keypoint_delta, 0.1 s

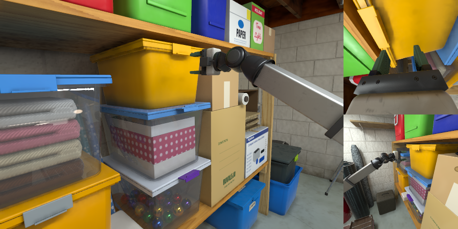R 97 -78 780, -72 -3 69, -3 100 2, 57. Camera 749, -1 16 99, 100 4 0

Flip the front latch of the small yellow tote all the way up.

R491450504499505501500505499
